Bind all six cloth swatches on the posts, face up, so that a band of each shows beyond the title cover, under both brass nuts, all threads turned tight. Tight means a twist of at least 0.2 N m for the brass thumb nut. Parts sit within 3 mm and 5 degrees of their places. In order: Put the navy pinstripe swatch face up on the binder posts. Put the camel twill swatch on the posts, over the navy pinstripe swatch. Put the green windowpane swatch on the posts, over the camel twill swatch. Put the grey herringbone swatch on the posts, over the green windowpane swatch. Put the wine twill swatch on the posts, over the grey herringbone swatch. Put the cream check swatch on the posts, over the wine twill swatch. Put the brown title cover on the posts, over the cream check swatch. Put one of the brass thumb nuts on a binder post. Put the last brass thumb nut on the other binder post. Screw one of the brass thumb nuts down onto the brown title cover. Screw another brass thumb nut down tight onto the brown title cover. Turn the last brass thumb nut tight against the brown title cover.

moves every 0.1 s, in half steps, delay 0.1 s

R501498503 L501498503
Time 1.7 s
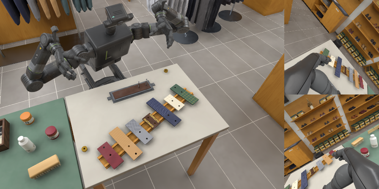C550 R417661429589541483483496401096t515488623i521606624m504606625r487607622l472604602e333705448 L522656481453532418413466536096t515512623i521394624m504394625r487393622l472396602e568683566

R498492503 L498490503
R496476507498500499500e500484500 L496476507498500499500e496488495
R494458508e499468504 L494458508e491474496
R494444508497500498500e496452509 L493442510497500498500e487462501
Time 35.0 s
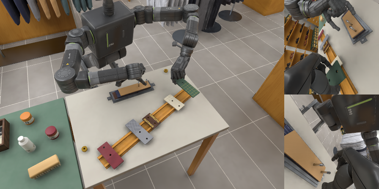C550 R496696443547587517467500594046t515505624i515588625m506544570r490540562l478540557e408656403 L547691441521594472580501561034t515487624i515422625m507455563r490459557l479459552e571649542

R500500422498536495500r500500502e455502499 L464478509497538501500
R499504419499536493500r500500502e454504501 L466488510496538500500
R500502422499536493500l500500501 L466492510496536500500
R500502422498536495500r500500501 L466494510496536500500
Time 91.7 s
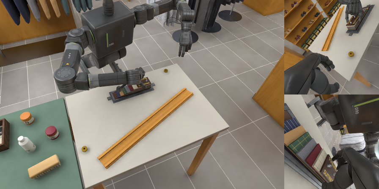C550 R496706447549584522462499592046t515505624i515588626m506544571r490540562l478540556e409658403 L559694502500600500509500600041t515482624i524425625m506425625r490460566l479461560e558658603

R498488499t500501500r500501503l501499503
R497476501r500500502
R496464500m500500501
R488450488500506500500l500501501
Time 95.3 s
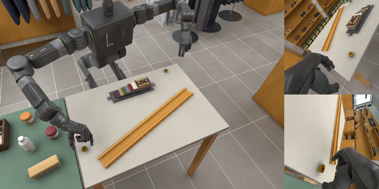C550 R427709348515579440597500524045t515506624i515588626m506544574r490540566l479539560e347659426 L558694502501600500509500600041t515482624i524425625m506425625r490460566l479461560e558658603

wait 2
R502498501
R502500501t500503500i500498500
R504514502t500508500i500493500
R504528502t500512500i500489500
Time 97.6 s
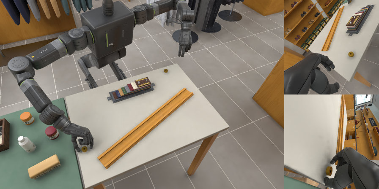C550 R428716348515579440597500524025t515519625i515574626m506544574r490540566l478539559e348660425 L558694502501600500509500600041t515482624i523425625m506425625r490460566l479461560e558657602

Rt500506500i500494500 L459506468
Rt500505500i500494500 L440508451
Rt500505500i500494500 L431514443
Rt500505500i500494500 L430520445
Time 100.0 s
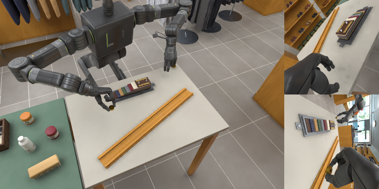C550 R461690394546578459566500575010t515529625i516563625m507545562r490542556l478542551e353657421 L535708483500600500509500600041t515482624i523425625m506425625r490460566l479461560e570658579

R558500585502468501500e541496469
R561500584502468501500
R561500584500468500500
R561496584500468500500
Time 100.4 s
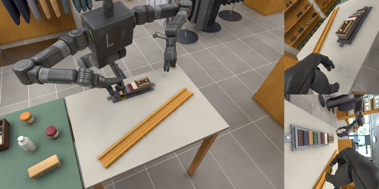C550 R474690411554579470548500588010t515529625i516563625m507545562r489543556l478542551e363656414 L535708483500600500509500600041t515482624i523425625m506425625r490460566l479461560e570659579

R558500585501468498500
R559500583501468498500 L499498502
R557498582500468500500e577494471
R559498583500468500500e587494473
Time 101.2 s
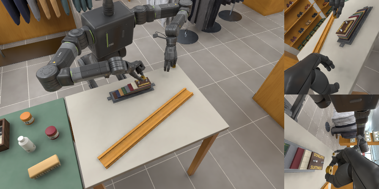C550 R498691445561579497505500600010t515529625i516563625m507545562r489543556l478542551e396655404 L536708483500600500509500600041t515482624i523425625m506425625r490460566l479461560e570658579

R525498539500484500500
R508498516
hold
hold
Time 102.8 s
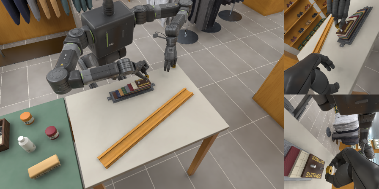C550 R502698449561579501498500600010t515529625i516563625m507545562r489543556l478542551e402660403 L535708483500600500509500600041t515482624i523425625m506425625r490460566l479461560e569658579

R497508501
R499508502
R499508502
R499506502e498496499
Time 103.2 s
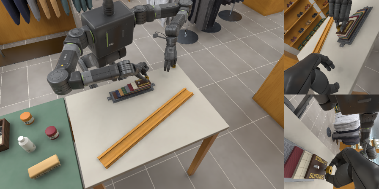C550 R502700450561579501498500600010t515529625i516563625m507545562r489543556l478542551e402661403 L535708483500600500509500600041t515482624i523425625m506425625r490460566l479461560e569658579

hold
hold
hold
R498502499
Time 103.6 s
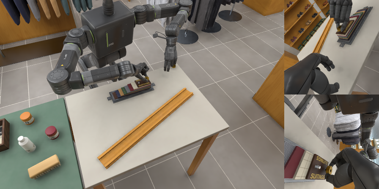C550 R502701450561579501498500600010t515529625i516563625m507545562r489543556l478542551e402660403 L535708483500600500509500600041t515482624i523425625m506425625r490460566l479461560e569658579

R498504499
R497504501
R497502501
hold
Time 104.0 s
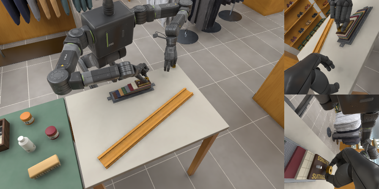C550 R502702450561579501498500600010t515529625i516563625m507545562r489543556l478542551e402661403 L535708483500600500509500600041t515482624i523425625m506425625r490460566l479461560e569658579

hold
Rt502514496i502487496 L497480501
R499498502t501505499i501496499 L499460502
R499494502t500499500i500501500 L503436503501498498500
R499490502t500499500i500501500 L511430511500494500500
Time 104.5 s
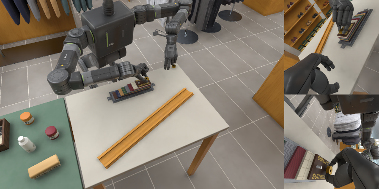C550 R502701450561579501498500600012t515527625i516564625m507545562r489543556l478542551e402661403 L536701484500600500508500600041t515482624i523425625m506425625r490460566l479461560e569656580

R497478501t500499500i500502500 L535456532500482500500
R490468498500498500500t500498500i500502500 L557496552500470500500
R465466485498492499500t500495500i500505500m500499502r500499501l500499501 L559534555500470500500
R438474472499484497500t500492500i500508500m500499506 L548554546500476500500
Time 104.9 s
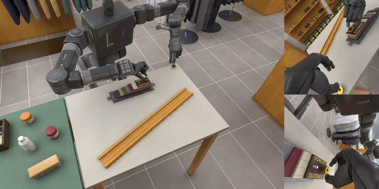C550 R499696449561579502496500600016t515525625i516568626m507545563r490543556l478542551e399659403 L545699492500600499492501600041t515482624i523425625m506425625r490460566l479461560e565657592

R417488461500478500500r500498506l501498505e430506508 L527556529500486500500
R409498458502474501500m500500506r500499504l501499504e431504510 L512544514501492498500
R407500457500474500500m500500506r500499507l500500504 L503524503
R407504457500474500500m500500505r500499505l500499504
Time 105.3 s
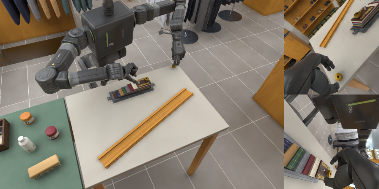C550 R482695441561579512480500598025t515519625i516574625m507544570r490541561l478540556e385661406 L549708496500600500485500599041t515482624i523425625m506425625r490460566l479461560e562659597

R411510459499476502500m500500504l501499504
R418520464501476503500
R430534471500480500500r500500501e456506517
R442544474500486500500e463506515 L499498502
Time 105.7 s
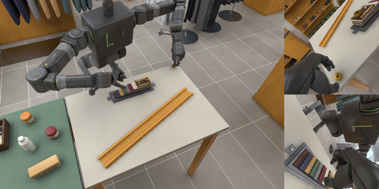C550 R465699434558578522464500593025t515518625i516574625m507544574r490540565l479539559e374663409 L549708496500600500485500599041t515482624i523425625m506425625r490460566l479461560e562659597

R459542483499492502500
R476534490499494502500
R489518495
R496506498
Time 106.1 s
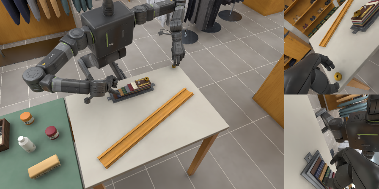C550 R459706431557579525460500592025t515518625i516574625m507544574r490540566l479539559e370664411 L549708496500600500485500599041t515482624i523425625m506425625r490460566l479461560e562659597

hold
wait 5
L500500500
hold
hold
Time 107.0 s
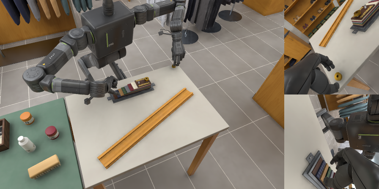C550 R459706431556579524460500592025t515518625i516574625m507544574r490540566l479539559e370664411 L550708496500600500485500599041t515482624i523425625m506425625r490460566l479461560e562659597

L499498502
hold
L498504499
L497518497
L497532497
L498536499
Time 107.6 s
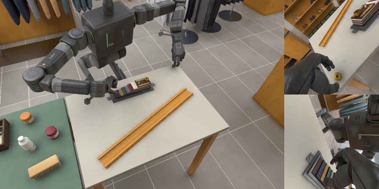C550 R459706431556579524460500592025t515518625i516574625m507544574r490540566l479539559e370664411 L549711495500600500485500599041t515482624i523425625m506425625r490460566l479461560e562659596

L498526499
L499512502
hold
hold
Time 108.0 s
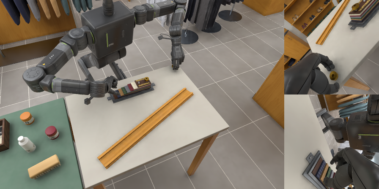C550 R459706431556579524460500592025t515518625i516574625m507544574r490540566l479539559e370664411 L549716495500600500485500599041t515482624i523425625m506425625r490460566l479461560e563660596

hold
Lt500495500i500505500m500505500
hold
Li500505500m500505500
Lt500497500i500505500m500505500
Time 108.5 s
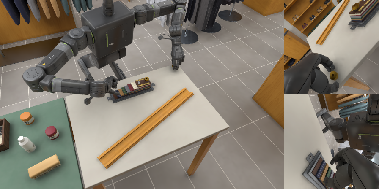C550 R459706431556579524460500592025t515518625i516574625m507544574r490540566l479539559e370664411 L549716495500600500485500599033t515478624i523430625m506429625r490460566l479461560e563660596

Lt500497500i500505500m500505500
Li500505500m500505500
Lt500497500i500505500m500505500
Lt500497500i500505500m500505500
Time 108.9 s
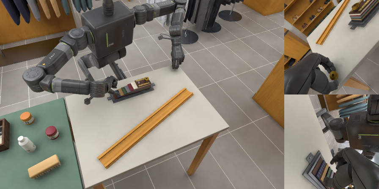C550 R459706431556579524460500592025t515518625i516574625m507544574r490540566l479539559e370664411 L549716495500600500485500599025t515475624i524435625m506435625r490460566l479461560e563660596

Lt500496500i500505500m500505500
L498496499t500501500i500500499m500503500
L496484498t501492498i499503498m500503498r500500499l500500499
L492468494500498500500t502484496i499507498m500506497r500500497l501500497
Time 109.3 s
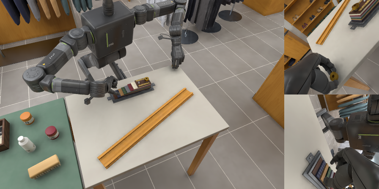C550 R459706431556579524460500592025t515518625i516574625m507544574r490540566l479539559e370664411 L549715495500600500485500599022t515475624i524438625m506439626r490460566l479461560e563660595

L474446478500494500500
L453434461500490500500t501485496r500500497l501499497e531484437
L439428449500486500500i499508497m500507497r500500497l501499497e539476410
L435428447500484500500t501485496i498509497r500500497e537468394
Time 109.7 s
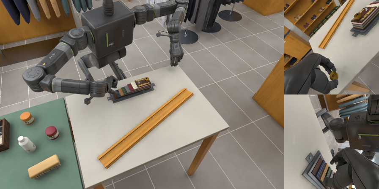C550 R459706431556579524460500592025t515518625i516574625m507544574r490540566l479539559e370664411 L543705490500600500480500598019t515472624i524438626m506439625r490460562l479461556e568657584

L434434445500484500500t501483495i498510497m499509496r500500497l500500498e533466384
L432438444500484500500t502480494i498510497r500500497l500500498e521458370
L426452439500482500500m499510496l500500498e510456355
L419468434500482500500r500499498l500499498e497456345
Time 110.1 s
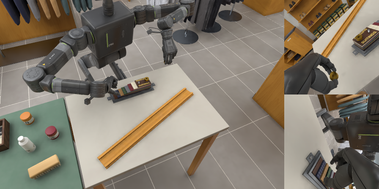C550 R459706431556579524460500592025t515518625i516574625m507544574r490540566l479539559e370664411 L530692478500600500468500595018t515472624i524439625m506439625r491460559l479460553e573649558

L416486431500480500500t502480494i498511496e483464342
L415494428500480500500e465468340
L415498428499480502500r499499499l500499499e448476349
L413500429497480501500e436480357
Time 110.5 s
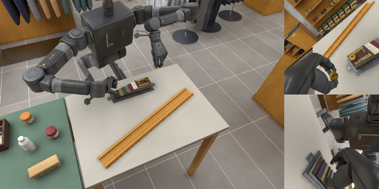C550 R459706431556579525460500592025t515518625i516574625m507544574r490540566l479539559e370664411 L513689463500600501456500590018t515472624i524439625m505439625r491459557l479459552e566642526

L414502430498480499500e425484367
L415502432500480500500r500498499e421484383
L431500443500484500500
L450498460497488501500
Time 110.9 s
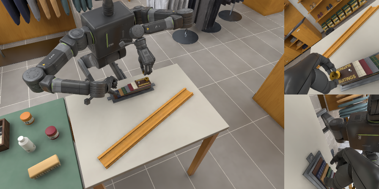C550 R459706431556579525460500592025t515518625i516574625m507544574r490540566l479539559e370664411 L496690448500600501443500582017t515472624i524439625m505440625r490458556l478458551e551639503

L475498481
hold
L501498503500500500500
hold
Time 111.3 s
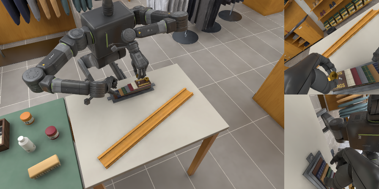C550 R459706431556579525460500592025t515518625i516574625m507544574r490540566l479539559e370664411 L491690444500600500440500580017t515472624i524439625m505440625r490457556l478458551e548639499

hold
R498500504t500506500i500495500 L501512503
R500502504 L504526502
R500504504t499506500i499495500 L504534502
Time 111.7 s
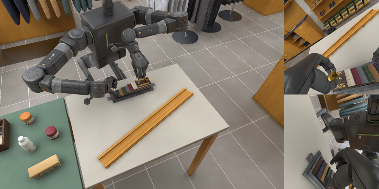C550 R459707431557579525460500592022t515521625i516572626m507544574r490540566l479539559e370664411 L491692444500600500440500580017t515472624i524439625m505440625r490457556l478458551e548641499

R501506503t500503499 L501528503
R501508503t500508498i500492498m500500499r500500499l500500499 L498520504
R501508503t500502499i500497499m499500500r501500500l500501500 L499514502
R499506502t500507499i501493499m500500498r500500499l500500499 L501510503
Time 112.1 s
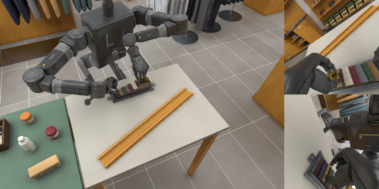C550 R459708431556579525460500592011t515528624i515565625m507544574r490540566l479539559e370665411 L491698444500600500440500580017t515472624i524439625m505440625r490457556l478458551e548644498

R499504502t500497501i500503501m500500501r500500501l500500501 L504508502
R501504503t500502500i500498500m500499500r499500500l501500500 L503506503
R501502503t500496501i500504501m500500501r500500501l500500501 L501506503
hold
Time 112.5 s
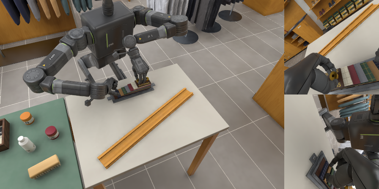C550 R459710431556579525460500592010t515529624i516564625m506543574r490540566l479539559e370665411 L492700444500600500440500580017t515472624i524439625m505440625r490457556l478458551e548645498

hold
Ri499501500
hold
hold
hold
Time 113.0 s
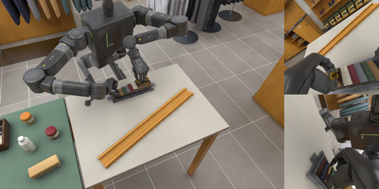C550 R459710431556579525460500592014t515526624i515567625m507544574r490540566l478539560e370665411 L492700444500600500440500580017t515472624i524439625m505440625r490457556l478458551e548645498

hold
R502498505 L502496505
Lt501480493m501509496
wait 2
R501504503 L501500503t501478493
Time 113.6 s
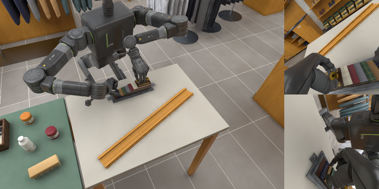C550 R459710431556579525460500592014t515526624i515567625m507544574r490540566l478539560e371665411 L492700444500600500440500580018t515472624i524439625m507439625r490457556l478458551e548645498

R501508503 L499504502t501477492i497512495m499510495
R499510502 L498504504i497512496
R499508502 L498502504
R499506502
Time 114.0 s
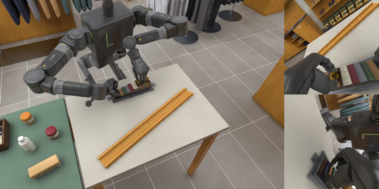C550 R459712431557579525460500592014t514527624i515567625m507544574r490540566l478539560e371666411 L492701444500600500440500580018t514472624i524439625m506439625r490457556l478458551e548646498

R501506503 L500498504500506500500t503476492m499511495
L501498503500542500500t503477492e525500528
L501498503502580501500
R501506503 L501498503500602500500e561512573
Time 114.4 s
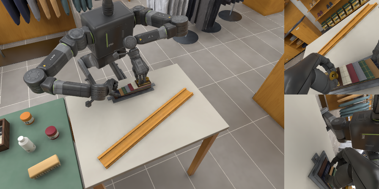C550 R459712431557578525460500592014t514527624i515567625m507544574r490540566l478539560e371666411 L492701444501600500456500590017t515471624i524439625m506439625r490457556l478458551e553646503

L501498503499606502500t501478493
Rt502499500i501501500 L500498504499600502500e543514563
L501498503499594502500e528504546
L501498503500590500500
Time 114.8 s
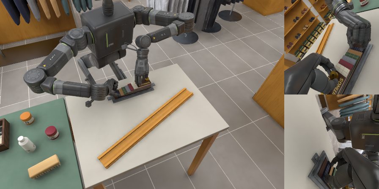C550 R460712431557578525460500592014t514527624i515567625m507544574r490540566l478539560e371666411 L491701445500600500525500597017t516471624i524438626m505439625r490457556l478458551e562648516

L501498503500586500500
Rt502500500i501500500 L503498503499586502500t499479493m500510496e500528496
Rt501505499i501495499m500500499r500500499l501500499 L503498503499588502500
Rt502509498i502491498m500500497r500500497l501500497 L504498502500590500500
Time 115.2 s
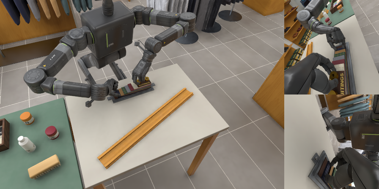C550 R460712431557578525460500592014t514527624i515567625m507544574r490540566l478539560e371666411 L491701445500600500576500565017t516471624i524438626m505439625r490457556l478458551e563653516

Rt502512497i502488497 L502498501502594501500e472538452
Rm500500497r500500497l501500497 L502498501502602501500t499481493
Rt500503500i501493499m500500497r500500497l501500497 L502498501500608500500
Rt500498501i501497500m500500497r500500497 L501498503500610500500t500481494e436512424
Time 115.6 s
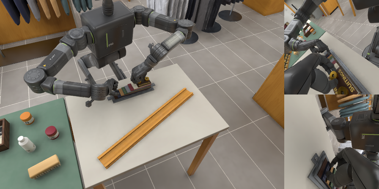C550 R459712432557578525460500592000t516537621i516562624m507544571r490540563l479539556e371666411 L491701445500600500600500503017t515471624i524438626m505439625r490457556l478458551e555660504

Rt499494502i500500501m500500497r500500497l500500498 L501498503501608498500t500481494
Rt500494502i500501501m500500497r500501498l500501498 L501498503501608498500e426490428
Rt500494501i500501500l500501499 L501498503501608498500e424470434
Rt500496501i500502500m500500501r500501501l500501501 L502498501501608498500e424446443
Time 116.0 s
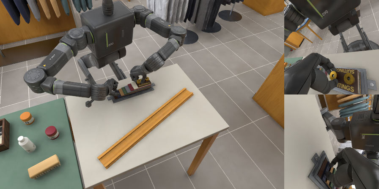C550 R459712431557578525460500592006t515533623i515563625m507544567r490540560l479540554e371666411 L492701445499600499575500434017t515471624i524439626m505439625r490457556l478458551e542658491

Rt500496501m499500503l500500502 L502498501501610498500e425450451
Ri500502501m499500504r500500503l500499503 L501498503501608498500e430452460
Rt501497501 L501498503501580498500e451458477
Ri500503501m500500503r500500502l500500502 L499498502501538498500
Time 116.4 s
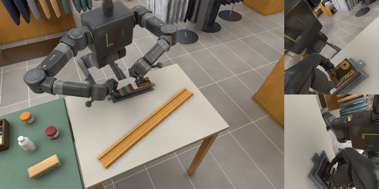C550 R460712431557578525460500592009t514530624i515564624m506544569r490541562l479540556e371666411 L492701445499600500511500401017t515471624i524439626m505439625r490457556l478458551e530648483

Rt501498500r500500502
Rl500500501
Rm500500501
Rm500500501l501499501 Lt500487496i499508497m500506497
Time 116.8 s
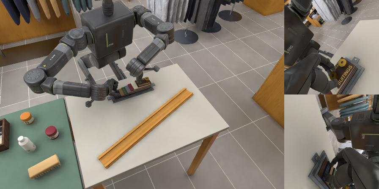C550 R460712431557578525460500592010t514528624i515564624m506543572r491541564l479539558e371666411 L492701445500600500502500400018t515471624i524439625m505439625r490457556l478458551e529648483

Rr500500501 Lt500497499i500502499m500501499
L500498500500488500500t500501500i500499500m500499500
Rm500500501 L502498501498450499500t500501500i499499500m500499500
L501498503498414499500t500502500i499499500m500499500e546506525
L501498503500396500500t500503500i499498500m500498500
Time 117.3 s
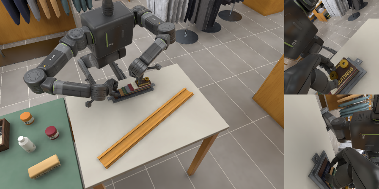C550 R460712431557578525460500592010t514528624i515564624m506543573r491541565l479539558e371666411 L492701445501600500533499405022t515473624i524436626m505437626r490457556l478458551e533649485

L501498503499394502500t500506500i500493500m500492500r500501502l500501501e569500548
L501498503499394502500t500504500m501492499r500503503l501503503
L501498503500394500500t500501501m501494500r500502506l500502505e573492565
L501498503499390502500i500499500m501499500r500501504l500501503e572482573
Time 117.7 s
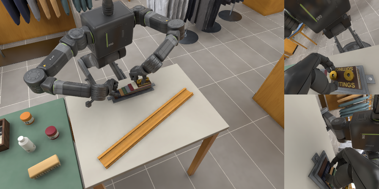C550 R460712431557578525460500592010t514528624i515564624m506543573r491541565l479539558e371666411 L492701444501600500588499453034t515478624i524429626m506429625r490460559l479461554e547648496

L501498503499392502500t500499500l500500502
L501496503497392501500r500500502l500499503e551458575
L500498504498394499500
L500498504498400499500r500500502e515420558
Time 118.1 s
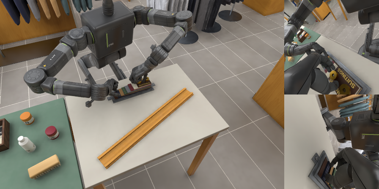C550 R460712431557578525460500592010t514528624i515564625m506543573r491541565l479539558e371666411 L492701444501600500596499527032t515477624i523430626m506429625r490460563l478460557e558640511

L498498504499408502500r500500502l501500501
L499496502499418502500r500500502e461382525
L497498501499428502500r500500502l501501501
L497498501500432500500
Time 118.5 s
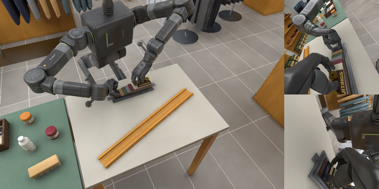C550 R460712431557578525460500592010t514528624i515564625m506543573r491541565l479539558e371666411 L492701445501600500565500576032t515477624i523430626m506429625r490460565l479460559e551617516

L498498504500444500500
L500498504500458500500
L501498503499468502500
L502498501499472502500e377452488
